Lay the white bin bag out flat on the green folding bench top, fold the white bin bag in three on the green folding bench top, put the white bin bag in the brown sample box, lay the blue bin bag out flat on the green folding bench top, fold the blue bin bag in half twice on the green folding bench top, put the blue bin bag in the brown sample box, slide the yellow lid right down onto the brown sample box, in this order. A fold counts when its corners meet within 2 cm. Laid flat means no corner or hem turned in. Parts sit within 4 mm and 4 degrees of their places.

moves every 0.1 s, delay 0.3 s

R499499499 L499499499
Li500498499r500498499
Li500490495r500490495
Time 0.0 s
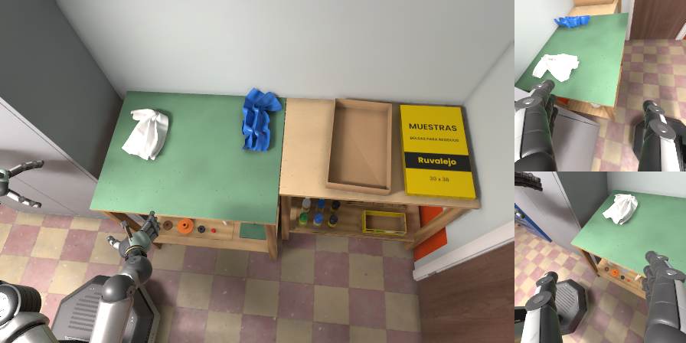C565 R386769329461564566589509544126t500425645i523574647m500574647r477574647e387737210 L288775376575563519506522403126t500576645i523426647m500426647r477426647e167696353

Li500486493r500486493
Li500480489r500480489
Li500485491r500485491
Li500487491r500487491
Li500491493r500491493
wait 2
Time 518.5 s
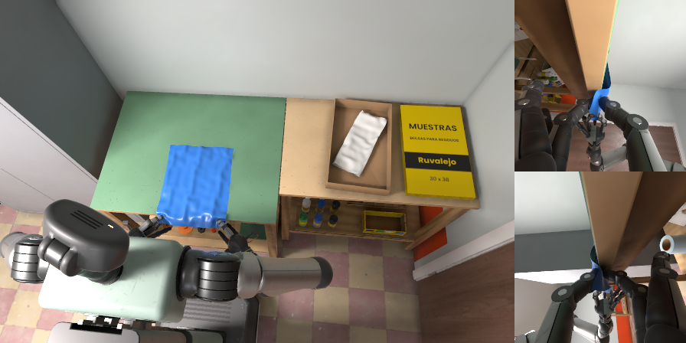C565 R445838352438500578500600500000t500494646i523585643m500511646r477588640e531775293 L382838359578500563500400500000t500506646i523415642m500491649r477414642e286776320

Rr500502498
hold
R500500500i500504497r500499500 L500500500
R500501500
Rm500495499 L500501499
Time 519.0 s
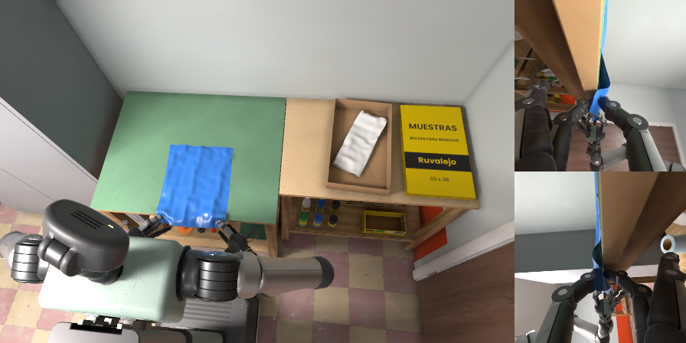C565 R445837352438500578500600500000t500495645i523592638m500512646r477591638e531775293 L382836359578500563500400500000t500506646i523420645m500491649r477414642e285775320

R500501499i500502498m500494498r500499501 L500501499
R500501499t500506497i500501499m500493498r500498502 L500501499
R500501500i500499500r500496503
Rt500505497i500501499m500494498 L500500499
R500500499t500506497 L500500499
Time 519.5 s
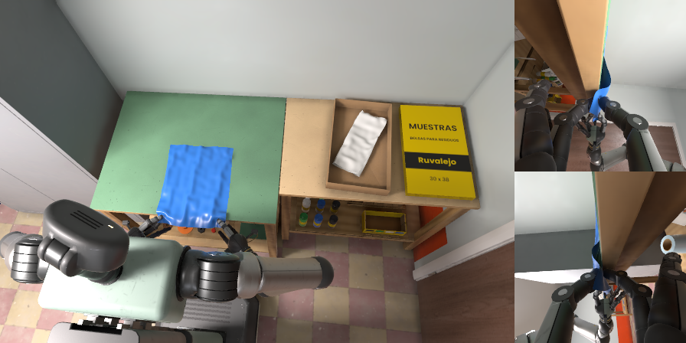C565 R445837352438500578500600500000t500495645i523593637m500512646r477590638e531775292 L382837359578500563500400500000t500506646i523421645m500491649r477413642e285775320

Rm500493498r500498501
Ri500503498r500497501
Rt500504498i500504497m500496499r500499500
R499500500i500505496r500502499
Ri500505496r500505498
Ri500506496r500505498
Rt500505498r500503498
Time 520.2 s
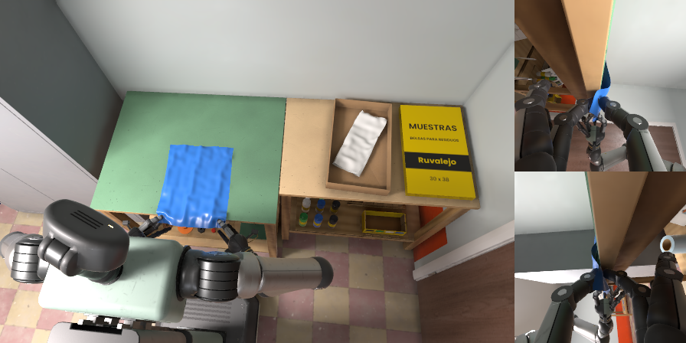C565 R445838352438500578500600500000t500495645i523589640m500511646r477584642e531775292 L382837359578500563500400500000t500506646i523421645m500491649r477413642e286776320

Rr500502498
hold
Rt500506497i500501499m500494498r500499501
Rr500496502
Rt500507497i500499501m500493497r500494504
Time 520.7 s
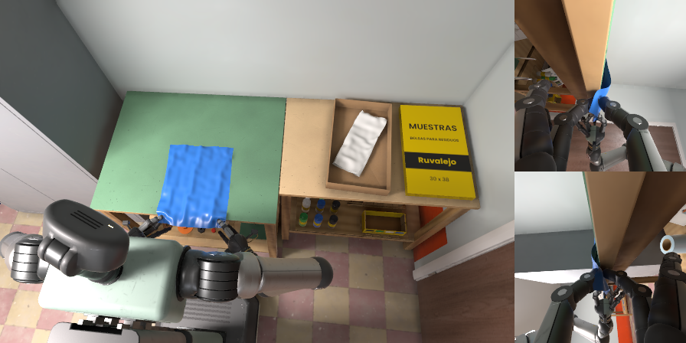C565 R445838352438500578500600500000t500494645i523594637m500511646r477590639e531775292 L382837359578500563500400500000t500506646i523421645m500491649r477413642e286776320

Ri500499501m500492497
Rt500508497i500499501r500494503
R500499499r500496502
Ri500498501r500496502
Rm500491497r500496502
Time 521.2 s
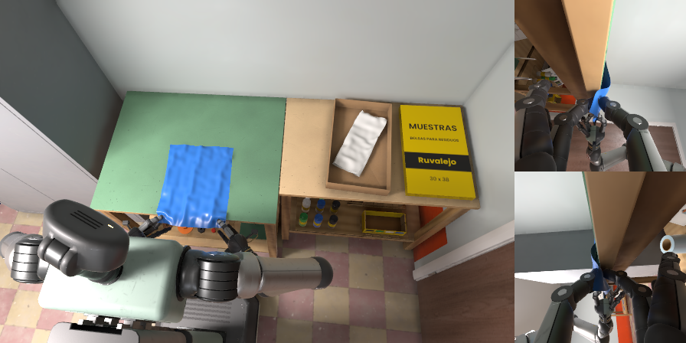C565 R445838352438500578500600500000t500495645i523592638m500511646r477585642e531775292 L382837359578500563500400500000t500506646i523421645m500491649r477413642e286776320

Ri500498501
Ri500496502
Ri500495503
Rt500506497m500493498
Rt500504498m500496499r500503499
Ri500501499r500506497
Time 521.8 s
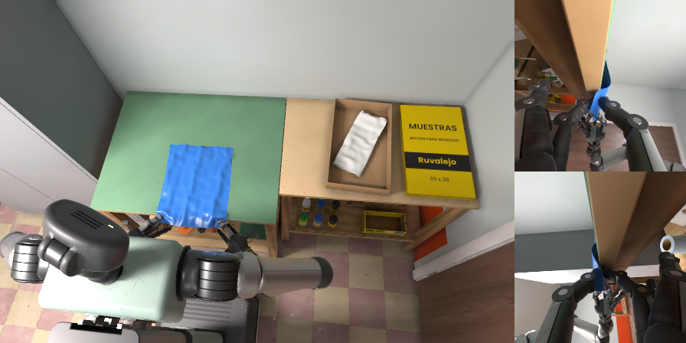C565 R445838352438500578500600500000t500495645i523588640m500511646r477579645e531775292 L382837359578500563500400500000t500506646i523421645m500491649r477413642e286776320

Ri500504497r500508496
Rr500507496
Ri500504497r500506496
Ri500503498
Rr500503498
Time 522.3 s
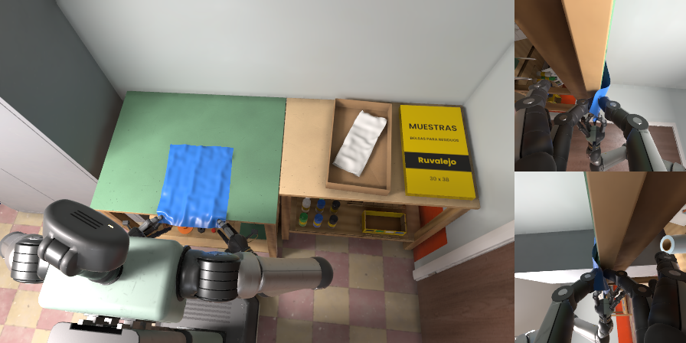C565 R445838352438500578500600500000t500495645i523585642m500512646r477582643e531775292 L382837359578500563500400500000t500506646i523421645m500491649r477413641e286776320

Ri500502499
hold
R500498500499500500500 L500498499499500500500
R500496500497500500500 L500496499497500500500
R500492500493499501500 L500493499493500501500
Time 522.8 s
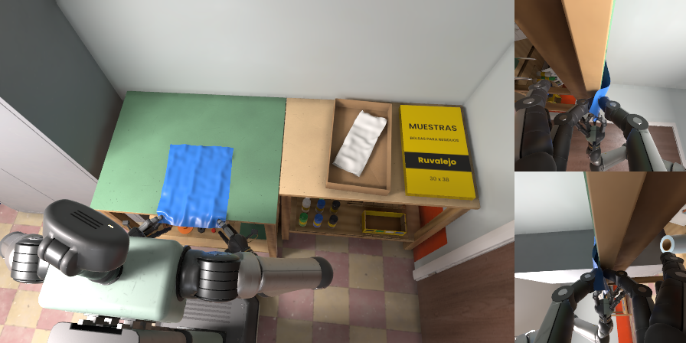C565 R445838352438500578500600500000t500495645i523590638m500512646r477590638e531775292 L382837359578500563500400500000t500506646i523421645m500491649r477413641e286776320

R499488499489499502500 L500489499488499501500
R499485499485499502500 L501485499485499502500
R499483500483498502500i500499501r500499500 L501483500483499502500
R499483503482498502500m500495498 L501483502482499502500
R500484505482499501500t500505498i500498501m500494498r500499501 L501483505482500502500e485469507
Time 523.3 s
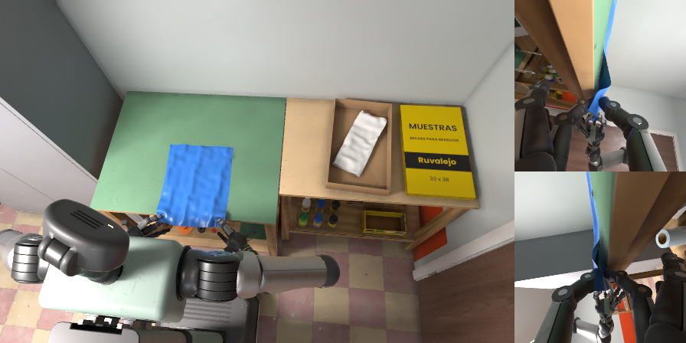C565 R445834353437510577498599486000t500495645i523591638m500512646r477591638e535770293 L382834359577510563501401514000t500506646i523421645m500491649r477413641e282771320

R501485508482499501500t500506497i500497501m500493497r500498502 L501485508482500502500
R501486510482499502500i500496502m500492497r500496503 L500487511482500502500
R501487511482500502500t500507497i500494503m500491497r500494503 L500487512482500501500
R501487512481500502500r500495503 L501487512482501501500
R501486513481499502500i500494503r500495503 L501486513482501502500
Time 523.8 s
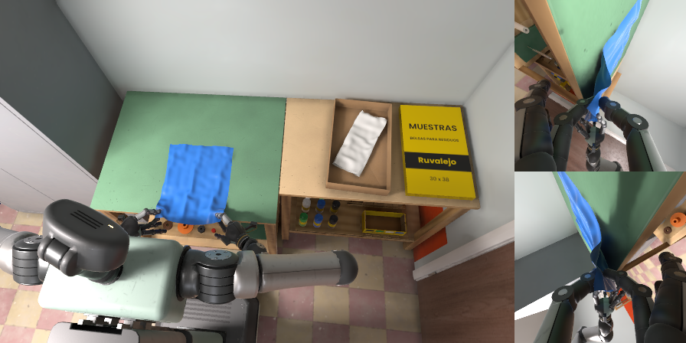C565 R445826356435533568496588453000t500495645i523588640m500512646r477589639e545752292 L382826362575533557504412547000t500506646i523421645m500491649r477413641e273755323

R502485514482499501500i500495503r500494503 L501486514481501502500
R502483517482500501500i500496502r500496502e504480511 L501483517481500502500
R502480519481500502500i500497502 L502480519482500502500
R502478521481500502500r500498501 L502478522482501502500
R502477523481500501500 L502476524481501502500
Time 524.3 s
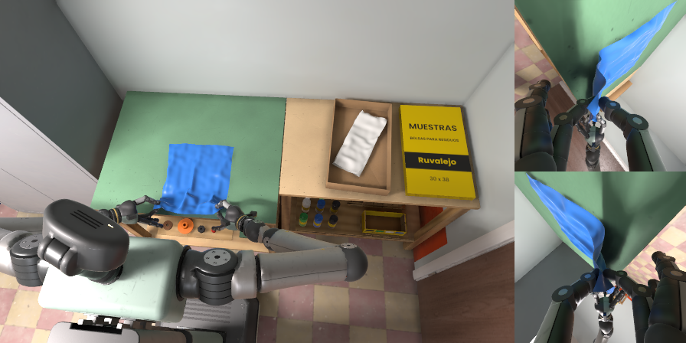C565 R445820362433551555494569428000t500495645i523581643m500512646r477582644e549740293 L383820369575551543505431572000t500506646i523421645m500491649r477413641e268740324

R502475525481499501500 L502475525481500502500
R503474526482499502500 L502475525481500502500
R502474525482500502500 L502475525482500502500
R502472526482500501500m500492497 L503472527483500502500
R502474527484500501500i500501499m500491497r500501499 L503475527484501502500e518489531
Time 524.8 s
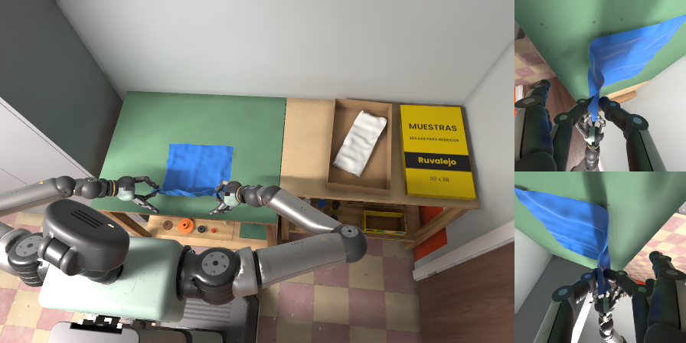C565 R446807376431566532493537407000t500495645i523578645m500512646r477578645e548732304 L384807382573565521507463593000t500506646i523421645m500491649r477413641e269733332

R502479528486500501500t500505498i500503498m500494498r500503498 L503479528485501501500e520490531
R502487529488500501500i500505497m500495498r500505497 L503487530488500501500
R502496531491500501500t500504498i500508496r500507496 L504497531491500501500
R502505532494500501500i500508496r500508496 L504506531494500501500
R503512533496500500500i500507497 L504512533496500501500
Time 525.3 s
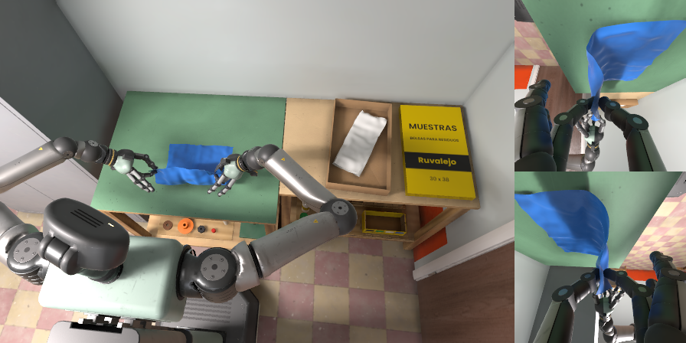C565 R448796389430570513492510401000t500495645i523579645m500512646r477579645e543727320 L385795396571570501508490599000t500506646i523421645m500491649r477413641e277727347

R503516531497500500500i500504498r500505497e479501531 L503516531497500500500
R503519529497500500500i500502498m500495499 L503518529498500500500
R503520526i500503498 L502521525498500501500
R502523523499500500500i500501499 L502523522
R502524520499500500500 L502524520499500500500
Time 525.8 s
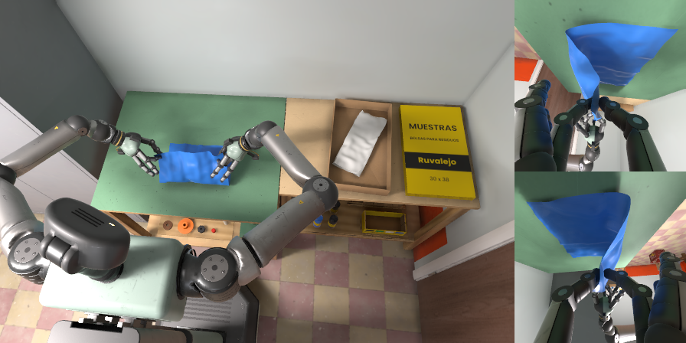C565 R449801409429571503492496400000t500495645i523589639m500512646r477589639e533728337 L386800415571570492508504600000t500506646i523421645m500491649r477413641e290729361

R501523519499501500500i500499500m500495498r500501500 L502524518499500500500
R501524516 L502524516
R501523512500500499500 L501523513500499501500
R501522509 L501523510
R501522508500500500500 L501523507500500500500
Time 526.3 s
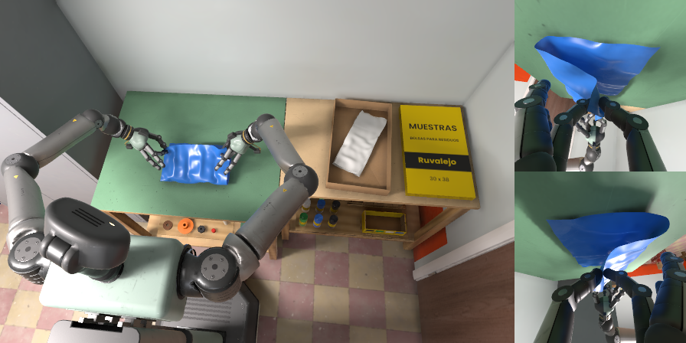C565 R450813420429570501492494401000t500495645i523590639m500512647r477590638e521732349 L387812427570570489509507599000t500506646i523421645m500491649r477413641e303734370

R501522506 L501521505
R500519506 L501519505
R500516504 L500516504
R500510502 L500509502
R500505500 L500505500
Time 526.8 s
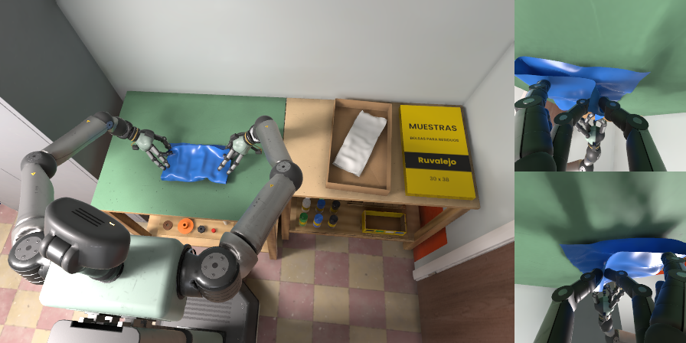C565 R451827427429570500493493401000t500495645i523590638m500512646r477591638e510738355 L388826433570570489508507599000t500506646i523421645m500491649r477413641e313739374

hold
hold
hold
hold
hold
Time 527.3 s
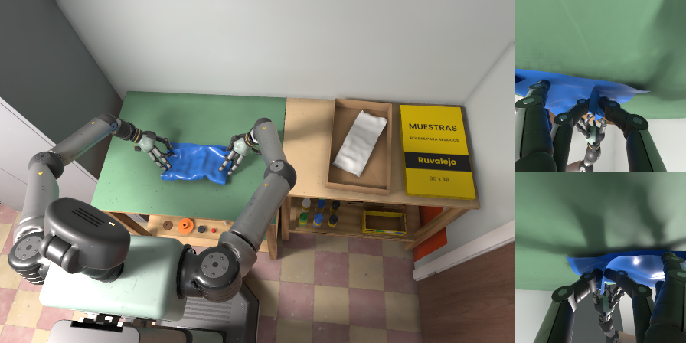C565 R451831428429571501492493401000t500495645i523590638m500512646r477591638e506741357 L388831434570570489508507599000t500506646i523421645m500491649r477413641e318742375

R500498498
hold
hold
hold
hold
